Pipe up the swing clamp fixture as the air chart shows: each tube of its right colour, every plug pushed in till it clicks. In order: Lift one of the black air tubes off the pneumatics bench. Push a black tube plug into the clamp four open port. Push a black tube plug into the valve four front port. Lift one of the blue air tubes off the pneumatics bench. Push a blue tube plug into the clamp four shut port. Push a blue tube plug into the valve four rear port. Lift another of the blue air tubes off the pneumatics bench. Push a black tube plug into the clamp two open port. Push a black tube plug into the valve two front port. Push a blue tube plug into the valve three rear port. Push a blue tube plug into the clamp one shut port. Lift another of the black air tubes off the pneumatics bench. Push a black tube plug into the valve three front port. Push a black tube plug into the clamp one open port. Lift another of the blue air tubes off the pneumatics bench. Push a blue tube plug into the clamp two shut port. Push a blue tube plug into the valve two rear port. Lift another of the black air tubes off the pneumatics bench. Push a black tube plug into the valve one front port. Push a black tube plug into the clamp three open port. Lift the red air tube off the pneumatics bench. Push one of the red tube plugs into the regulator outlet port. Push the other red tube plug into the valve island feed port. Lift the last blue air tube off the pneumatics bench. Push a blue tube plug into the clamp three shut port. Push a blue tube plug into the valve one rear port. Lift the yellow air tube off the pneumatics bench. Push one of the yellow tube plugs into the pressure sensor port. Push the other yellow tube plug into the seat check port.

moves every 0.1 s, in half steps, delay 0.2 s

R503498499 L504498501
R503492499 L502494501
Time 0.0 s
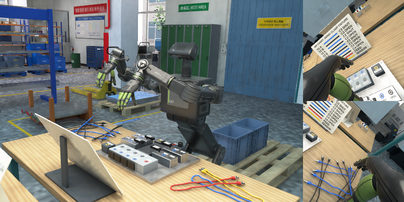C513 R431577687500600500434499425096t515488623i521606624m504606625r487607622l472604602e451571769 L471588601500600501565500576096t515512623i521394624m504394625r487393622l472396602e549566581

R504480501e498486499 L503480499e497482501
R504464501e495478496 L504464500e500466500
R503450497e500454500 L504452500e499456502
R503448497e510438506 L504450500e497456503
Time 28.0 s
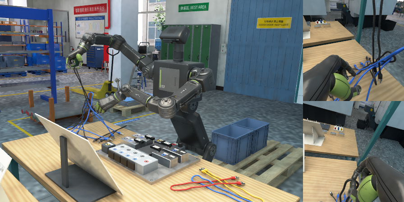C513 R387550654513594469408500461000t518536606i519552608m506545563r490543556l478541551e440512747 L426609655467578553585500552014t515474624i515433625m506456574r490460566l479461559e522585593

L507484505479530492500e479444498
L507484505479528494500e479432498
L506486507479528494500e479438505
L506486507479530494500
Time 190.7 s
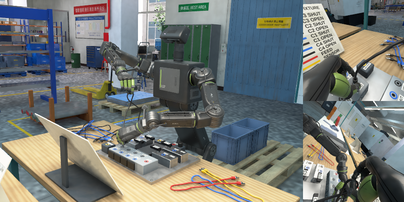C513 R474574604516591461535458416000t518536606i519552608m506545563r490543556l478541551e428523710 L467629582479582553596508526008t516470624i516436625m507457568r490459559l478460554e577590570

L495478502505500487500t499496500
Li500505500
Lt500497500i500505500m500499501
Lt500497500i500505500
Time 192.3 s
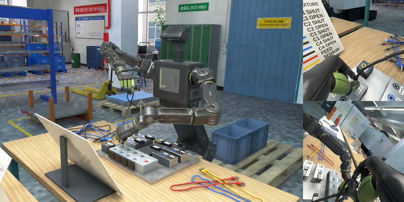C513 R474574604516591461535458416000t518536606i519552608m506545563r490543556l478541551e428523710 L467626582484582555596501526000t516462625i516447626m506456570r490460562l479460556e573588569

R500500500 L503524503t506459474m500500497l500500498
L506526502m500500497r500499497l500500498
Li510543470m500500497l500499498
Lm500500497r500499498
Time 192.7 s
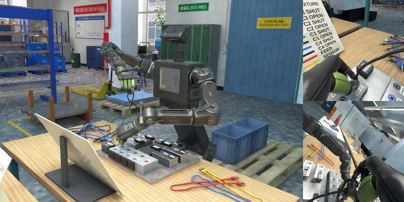C513 R474574604516591461535458416000t518536606i519552608m506545563r490543556l478541551e428523710 L466627581484582555596501526000t516460624i517448626m506456566r490460559l479460553e573589570

Lm500499498r500499498l500499499
Ll500499499
Lr500499499
Lr500499499
L505516504t505460476
Rt500503498i501498497m500500502r500499502l500500501 L505510504t503470484i506531481m500500502r500500502l500501501
R501496503t500497500i499506499m500499507r500499504l500499503 L505504504t500495497i501505496m500501507r500502506l501501503
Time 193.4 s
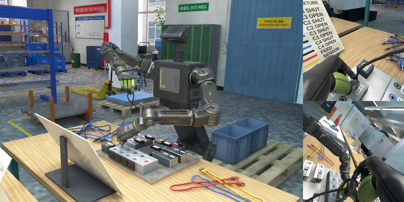C513 R474574604516591461535458416000t518536606i519553608m506545563r490543556l478541551e428523710 L466628581484582555596501526000t516460624i517448626m506455563r490457556l478458551e573589570

R498488506t499492501i498512500r500496507l501498507 L505502504t499512500i498486500m500500508r500503506l501502507
R498476512t500491501i498512500m500499508r500498507 L505500504t499515501i498484500m500500506r500501507l500501504
R495462519t500494501m500498504r500499505 L503496503t499515501i498485500
R488450530t500498500m500500504r500500502l500500502 L502490501t500507501i499493500m500500502r500499503l500500502
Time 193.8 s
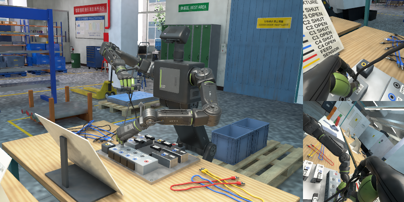C513 R473572605516591461535458416009t517530606i518563608m507543570r490540563l479539557e427524712 L467628582485582555597500526007t515468624i516438625m506456571r490460563l479460556e573589569

R474448546i500501500r500500502e495506556 L506484485t500501500i500499500r500500502
R458452559i500499500e500502573 L510476469498502499500i500502500m500500502
R449460566i500499500e501510580 L512464458492510499500l500500501
R446468567e500526577 L513456449488518498500m500501501
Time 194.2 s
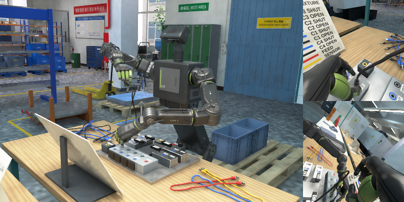C513 R468562614516591461535458416012t517528606i517567608m507543574r490540566l479539559e427524724 L468625578486582555597500526016t515475624i515431625m506456573r490460566l478460558e574587569

R450474562e504524568 L515450450484524496500
R457478550e506516550 L516444453482528497500
R476488529 L517438455481528499500l501501501
L517438455481528499500
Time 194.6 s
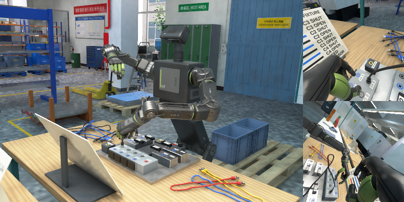C513 R457556627516591461535458416012t517528606i517566608m507543574r490540566l479539559e428529740 L471615567496588547600500509015t515474624i515432625m506457574r490460566l478460559e570580566

L517440457481528499500
L518442460483526500500
L516448465487520501500
L513458473491512501500
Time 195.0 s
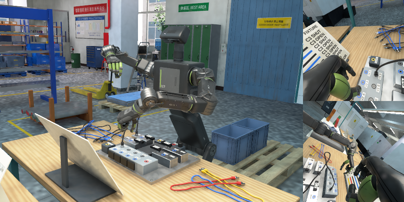C513 R456556628516591461535458416012t517528606i517566608m507543574r490540566l479539559e428529741 L475603557504594534599500488015t515474624i515432625m506457574r490460566l479461560e565572565

R503496503 L510476487496506500500e493478497
hold
hold
hold
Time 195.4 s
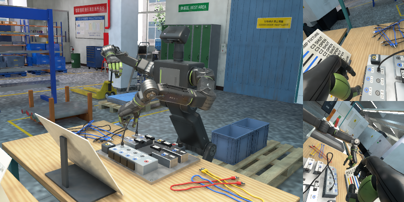C513 R456556628516591461535458416012t517528606i517566608m507543574r490540566l479539559e428529741 L477597553505595530598500482015t515474624i515432625m506457574r490460566l479461560e563568564

hold
hold
R502498501
hold
L502500501
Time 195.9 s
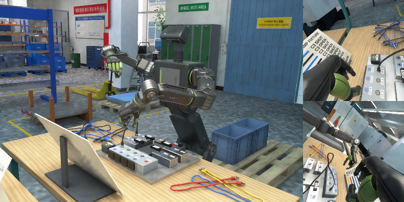C513 R456556628516591461535458416012t517528606i517566608m507543574r490540566l479539559e428529741 L477598553505595530598500482015t515474624i515432625m506457574r490460566l479461560e563568564

hold
hold
hold
R499498502499500502500
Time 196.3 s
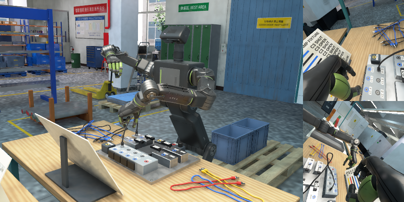C513 R456556628516591461535458416012t517528606i517566608m507543574r490540566l479539559e428529741 L477598553505595530598500482015t515474624i515432625m506457574r490460566l479461560e563568564

R489496506499502504500
R466496517499506508500
R440494528499510513500
R417494543500514517500
R396496558500518522500
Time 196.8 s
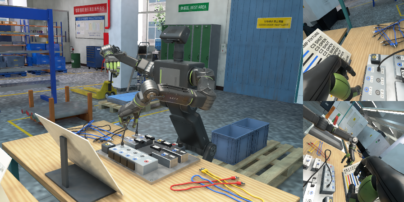C513 R448555631509591460534460415012t517528606i517566608m507543574r490540566l479539559e429531745 L477598553505595530598500482015t515474624i515432625m506457574r490460566l479461560e563568564

R378500577502522522500
R366506596504526523500
R363516614508530523500
R367530633512530520500
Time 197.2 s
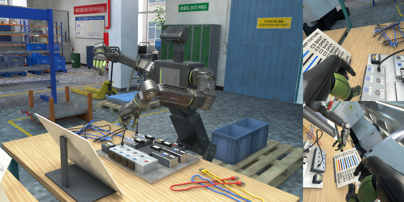C513 R421556648488591461525465410012t517528606i517566608m507543574r490540566l479539559e433538759 L477598553505595530598500482015t515474624i515432625m506457574r490460566l479461560e563568564

R376544647514530514500
R392564656516530508500
R411584657519528501500e540588541
R434600648519524495500e538596530
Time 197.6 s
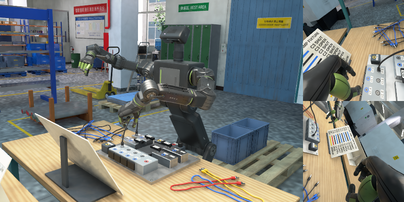C513 R393566679472592474507475403012t517528606i517566608m507543574r490540566l479539559e441555773 L477598553505595530598500482015t515474624i515432625m506457574r490460566l479461560e563568564

R458612630520518488500e533594515
R478622612519514484500e531592503
R498622589516510481500e529592492 L504498500
R513618567512504479500e527582487
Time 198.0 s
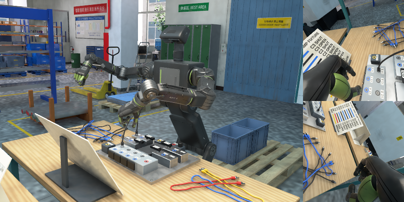C513 R383591709478597490491488401012t517528606i517566608m507543574r490540566l479539559e449576777 L477598553505595530598500482015t515474624i515432625m506457574r490460566l479461560e563568564

R522608547511500478500e522570481
R526592532510498480500e517558479
R525572518508496486500e512546479
R522554509504496489500e509534482
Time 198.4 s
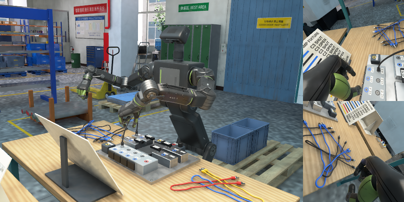C513 R387617721495600498489498401012t517528606i517566608m507543574r490540566l479539559e454592773 L477598553505595530598500482015t515474624i515432625m506457574r490460566l479461560e563568564

R518532503503498493500e505522487
R510514502501500496500
R506502500501500498500
hold
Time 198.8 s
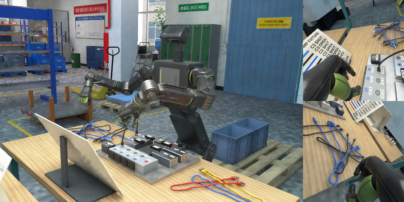C513 R390624722500600500491500400012t517528606i517566608m507543574r490540566l479539559e456598770 L477598553505595530598500482015t515474624i515432625m506457574r490460566l479461560e563568564

R502496501
hold
R508510501
R520534504500498500500
R530556505500496500500
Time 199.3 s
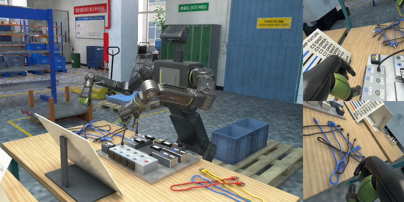C513 R391625722500600500491500400012t517528606i517566608m507543574r490540566l479539559e456598770 L477598553505595530598500482015t515474624i515432625m506457574r490460566l479461560e563568564

R532570506500496500500
R526572506500496500500
R518564505
R511550500
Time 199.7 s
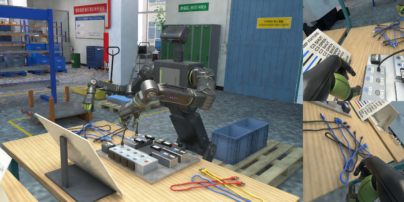C513 R396640723501600500494500400012t517528606i517566608m507543574r490540566l479539559e464605770 L477598553505595530598500482015t515474624i515432625m506457574r490460566l479461560e563568564

R504536500499500502500
R502522501
R502508501
hold
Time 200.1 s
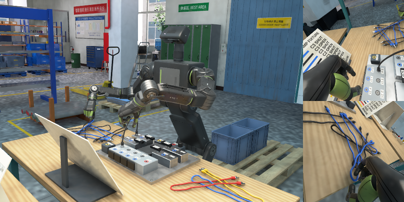C513 R397649724500600500494500400012t517528606i517566608m507543574r490540566l479539559e466608769 L477598553505595530598500482015t515474624i515432625m506457574r490460566l479461560e563568564

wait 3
R503496499
hold
R503496499
hold
hold
R502500501
R502502501t500505500i500495500
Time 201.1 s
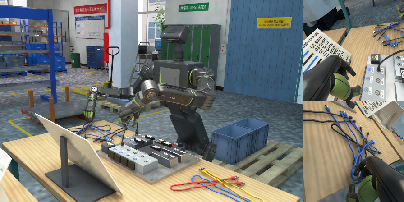C513 R397649723500600500494500400012t517528606i517566608m507543574r490540566l479539559e466608769 L477598553505595530598500482015t515474624i515432625m506457574r490460566l479461560e563568564

hold
Ri500495500
R504498500t500502500i501495500
Ri501495500
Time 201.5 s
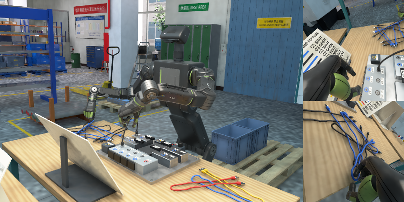C513 R397649723500600500494500400005t517533606i518561608m507543574r490540566l479539559e466608769 L477598553505595530598500482015t515474624i515432625m506457574r490460566l479461560e563568564

Rt500502500i501495500
Rt500503500i500494500
Rt500503500i500494499
Rt500503500i501494499
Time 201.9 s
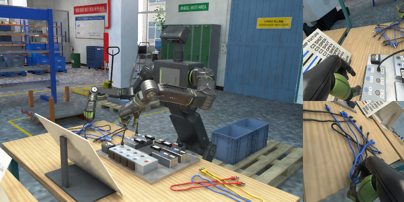C513 R397650723500600500494500400000t517535607i519556609m507543574r490540566l479539559e466608769 L477598553505595530598500482015t515474624i515432625m506457574r490460566l479461560e563568564

Rt500503500i501494498
Rt500503500i501495498
Rt500504500
Rt500505499i501496498
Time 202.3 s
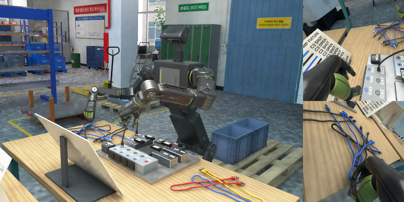C513 R397650723500600500494500400000t517537607i519551609m507543574r490540566l479539559e466608769 L477598553505595530598500482015t515474624i515432625m506457574r490460566l479461560e563568564

Rt500501499i500499499
Rt501503498i501496497m500500499r500500499
R502496501t501506496i501493495m500500497r500500497l500500498
R502490501t501508496i501492495l501500497
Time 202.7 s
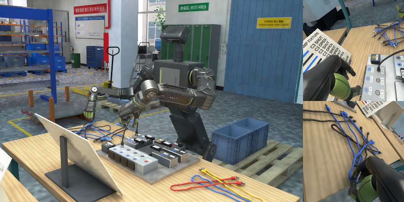C513 R397650723500600500494500400000t517538607i519552609m507543574r490540566l479539559e466608769 L477598553505595530598500482015t515474624i515432625m506457574r490460566l479461560e563568564

R502484501m500500497r500500497
R502478501m500500497r500500497l501501498
R502472501m500500497r500500497l500500498
R503468499m500500497r500500497l500500498
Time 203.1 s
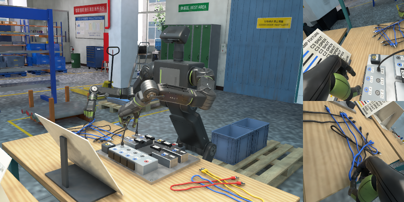C513 R397647723500600500494500400000t517538607i519552609m507543570r490540562l479540556e466607769 L477598553505595530598500482015t515474624i515432625m506457574r490460566l479461560e563568564

R503470499m500500497r500500497l500500498
R502480501m500500497l500501498
Rm500500497r500501498l500501498
R504496501m500500497r500501498l500501498
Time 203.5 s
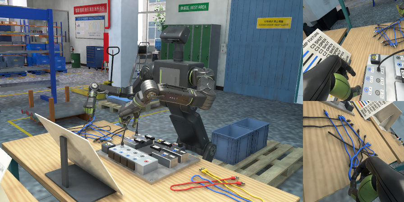C513 R397642723500600500494500400000t517538607i519552609m507544566r490540559l479540553e465606770 L477598553505595530598500482015t515474624i515432625m506457574r490460566l479461560e563568564

Rm500501498
Rr500501499l500501499
R503496499t501509495i502491494
R502484490t501510494i502490493r499502499
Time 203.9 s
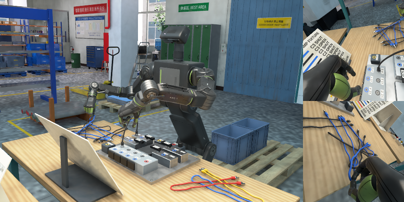C513 R397641723500600500494500400000t517538607i519552609m507544563r490541557l478541551e465606770 L477598553505595530598500482015t515474624i515432625m506457574r490460566l479461560e563568564

R504466480t502511494
R503448469i502489493
R503434460m500501499
R502422451500498500500
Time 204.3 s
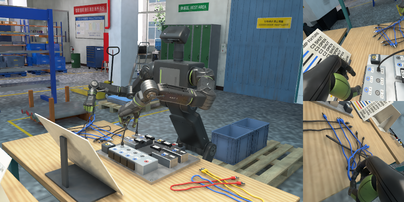C513 R397634718500600500494500400000t517538607i520552609m507545563r490543556l478542551e463604770 L477598553505595530598500482015t515474624i515432625m506457574r490460566l479461560e563568564

R503414448497498501500i502489492
R504412446493494506500
R506410446487490510500
R505408448486488509500t502511493
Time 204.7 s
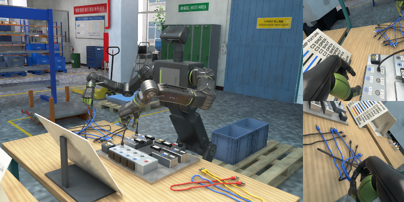C513 R397615707497600497497497400000t517538607i519552609m507545562r490543556l478542551e455599768 L477598553505595530598500482015t515474624i515432625m506457574r490460566l479461560e563568564

R504408450486488509500
R504410450486490509500
R504410450486490509500
R504408452486488509500
